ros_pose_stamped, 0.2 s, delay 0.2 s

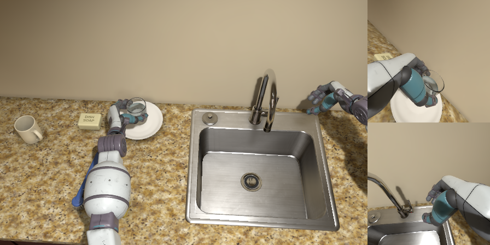R 560 -784 214, 49 28 -83, 45 -89 -4, 41, tips 21 27 153, 30 88 155, 6 88 154. L 1051 -342 91, 10 -87 -49, -99 -12 1, 69, tips 22 -11 153, 29 -101 155, 6 -100 155. Camera 272 66 1202, 44 -37 -81, -66 -75 -1
right_pose: {position: {x: 0.5603, y: -0.7844, z: 0.2145}, orientation: {x: -0.932, y: -0.213, z: -0.281, w: 0.087}}
right_gripper: {position: 0.0407}
right_thumb: {thumb_x: 0.0211, thumb_y: 0.0271, thumb_z: 0.1529}
right_index: {index_x: 0.0300, index_y: 0.0882, index_z: 0.1546}
right_middle: {middle_x: 0.0058, middle_y: 0.0881, middle_z: 0.1543}
left_pose: {position: {x: 1.0513, y: -0.3424, z: 0.0913}, orientation: {x: 0.647, y: -0.572, z: 0.375, w: 0.337}}
left_gripper: {position: 0.0687}
left_thumb: {thumb_x: 0.0217, thumb_y: -0.0114, thumb_z: 0.1533}
left_index: {index_x: 0.0292, index_y: -0.1006, index_z: 0.1546}
left_middle: {middle_x: 0.0058, middle_y: -0.1003, middle_z: 0.1547}

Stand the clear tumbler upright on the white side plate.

right_pose: {position: {x: 0.5598, y: -0.7842, z: 0.2147}, orientation: {x: -0.932, y: -0.214, z: -0.281, w: 0.087}}
right_gripper: {position: 0.0408}
right_thumb: {thumb_x: 0.0210, thumb_y: 0.0270, thumb_z: 0.1529}
right_index: {index_x: 0.0299, index_y: 0.0883, index_z: 0.1545}
right_middle: {middle_x: 0.0058, middle_y: 0.0882, middle_z: 0.1543}
left_pose: {position: {x: 1.0506, y: -0.3418, z: 0.0824}, orientation: {x: 0.647, y: -0.572, z: 0.375, w: 0.337}}
left_gripper: {position: 0.0539}
left_thumb: {thumb_x: 0.0243, thumb_y: -0.0384, thumb_z: 0.1503}
left_index: {index_x: 0.0296, index_y: -0.0822, index_z: 0.1525}
left_middle: {middle_x: 0.0057, middle_y: -0.0903, middle_z: 0.1531}
